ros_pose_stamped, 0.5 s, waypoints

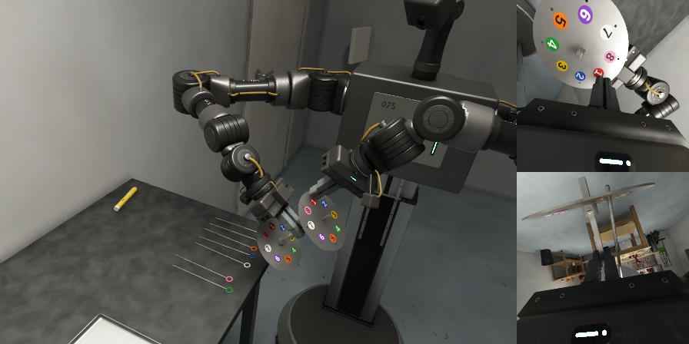R 461 -166 1040, 0 78 -62, -99 7 9, 8. L 449 -147 1148, -11 -61 -78, 37 -76 54, 3. Camera 1127 -26 1576, -81 -31 -50, -41 91 9
right_pose: {position: {x: 0.4613, y: -0.1663, z: 1.0395}, orientation: {x: -0.600, y: 0.671, z: 0.326, w: 0.290}}
right_gripper: {position: 0.0077}
left_pose: {position: {x: 0.4495, y: -0.1469, z: 1.1477}, orientation: {x: 0.930, y: 0.161, z: -0.114, w: 0.310}}
left_gripper: {position: 0.0025}

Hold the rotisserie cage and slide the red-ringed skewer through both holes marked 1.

right_pose: {position: {x: 0.4610, y: -0.1664, z: 1.0406}, orientation: {x: -0.600, y: 0.670, z: 0.326, w: 0.291}}
right_gripper: {position: 0.0000}
left_pose: {position: {x: 0.4485, y: -0.1503, z: 1.1434}, orientation: {x: 0.930, y: 0.161, z: -0.114, w: 0.310}}
left_gripper: {position: 0.0002}
